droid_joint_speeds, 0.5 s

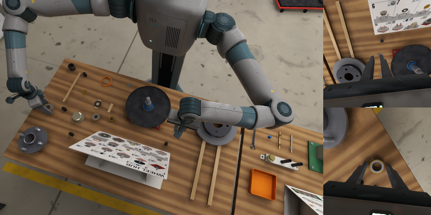R joints 93 69 -120 89 -89 62 -115, 551 -559 18, 1 0 -100, -70 -71 0, 69. L joints 85 45 -80 123 90 -98 78, 505 197 202, 0 0 -100, 0 -100 0, 20. Torso joints 785. Base. Camera 781 140 1044, -39 -6 -92, -29 96 6

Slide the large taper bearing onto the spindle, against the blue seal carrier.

[0.05, 0.03, 0.01, 0.06, -0.01, 0.07, 0.03, 0.66, 0.00, 0.00, 0.00, 0.00, 0.00, 0.00, 0.00, 0.85, 0.000, 0.000, 0.000, 0.000]
